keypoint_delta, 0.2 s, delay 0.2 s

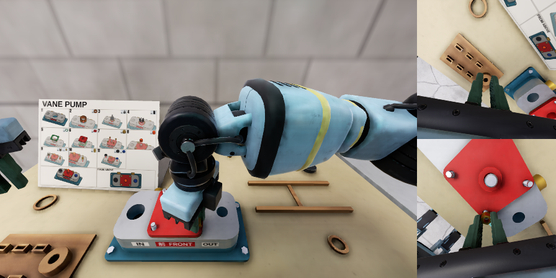R -24 296 176, 0 100 0, 43 0 90, 16. L -386 224 206, 0 100 1, 87 0 50, 14. Base. Camera 409, 0 51 86, 100 0 0

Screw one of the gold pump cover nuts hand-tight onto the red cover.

R500512500506499515492500485 L500500500 B500500500
